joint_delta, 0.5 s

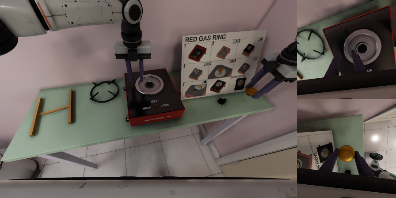R joints 110 61 -123 67 -75 80 -84, 504 -516 69, 0 0 -100, -100 7 0, 56. L joints 105 13 -106 71 108 -84 57, 535 56 121, 1 1 -100, 3 -100 -1, 36. Torso joints 304. Base. Head 0 52. Camera 145 0 466, 61 0 -79, 0 -100 0

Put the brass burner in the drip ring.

R561438499635519519682489 L506689476629466512252500 B500500500
